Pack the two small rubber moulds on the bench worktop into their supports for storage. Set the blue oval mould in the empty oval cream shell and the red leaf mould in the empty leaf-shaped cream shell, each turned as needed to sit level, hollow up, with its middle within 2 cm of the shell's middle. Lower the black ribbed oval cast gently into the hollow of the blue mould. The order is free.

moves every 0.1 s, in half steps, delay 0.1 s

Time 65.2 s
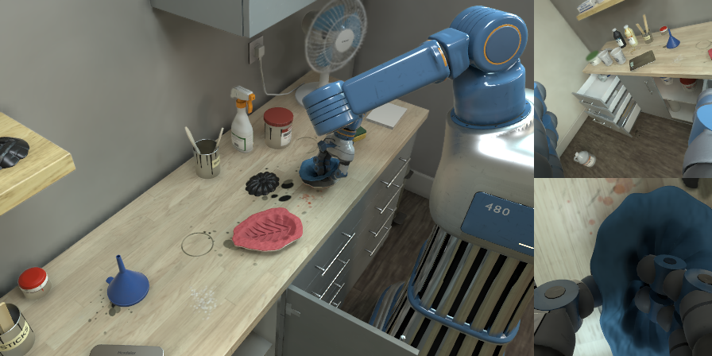C541 R550718504475593473443508582027t500477615i515525616m486527616e535632456 L630605360403523494504542591115t500572616i515429617m485429617e705524392

Rt500481498i500509501m499523499
Rt500497501i500503501m500505501
Rt500504502m501495501
Rm501490501
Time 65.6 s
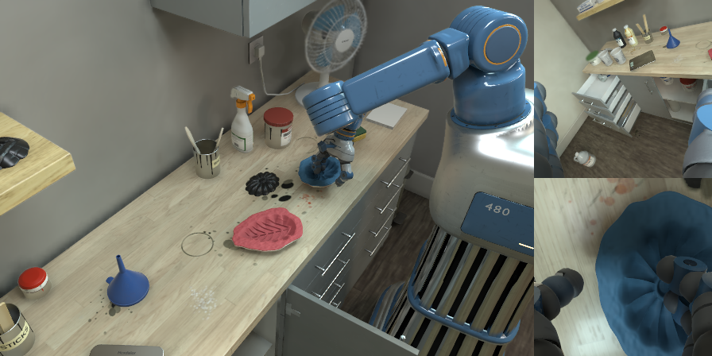C541 R550718504475593473443508582062t500457614i515536617m484547617e535632456 L630605360403523494504542591115t500572616i515429617m485429617e705524392

Rm500490501
hold
R500496500t500502501i500496500m500498500
R502482499t500507501i500490500m500494500
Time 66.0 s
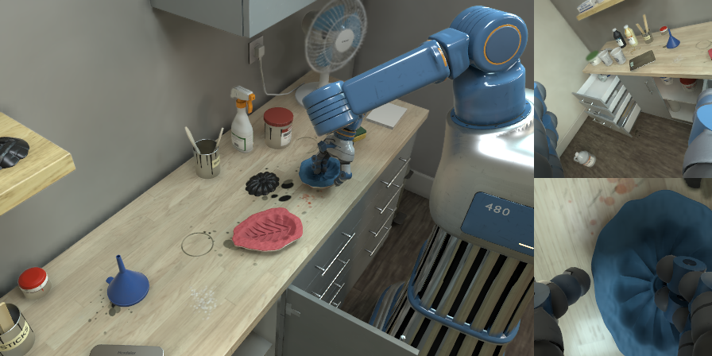C541 R550718504475593473443508582052t500462615i515535618m485538618e535632456 L630605360403523494504542591115t500572616i515429617m485429617e705524392

R497468500t500511501i500487500m500490500e494484492
R483452501502506499500t500512500i500488500m500488500e490468482
R462446501504514499500i500493499m500487499e486448473
R426456502510526500500t500507499i500495499m500494499e486432457
